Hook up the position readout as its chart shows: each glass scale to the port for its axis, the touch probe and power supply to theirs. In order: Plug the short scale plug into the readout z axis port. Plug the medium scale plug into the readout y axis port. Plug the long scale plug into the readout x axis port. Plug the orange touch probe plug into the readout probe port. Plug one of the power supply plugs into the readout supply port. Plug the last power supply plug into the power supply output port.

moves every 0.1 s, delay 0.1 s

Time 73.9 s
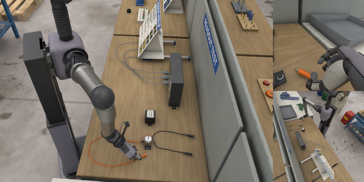C545 R503773410552581527546500411014t514521590i514558592m505537562r492534556e468667406

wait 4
R501500501
hold
hold
hold
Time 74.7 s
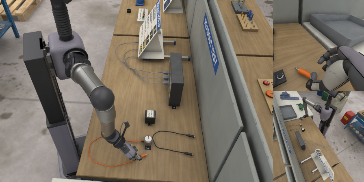C545 R503774410552581527546500411014t514521590i514558592m505537562r492534556e468668406

R503503502
R506508503
R511515505
R513521506
R513523506
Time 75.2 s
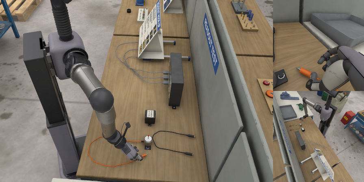C545 R505777411552581527546500411014t514521590i514558592m505537562r492534556e466672404

R509523505
R505518503
R502513502
R501507501
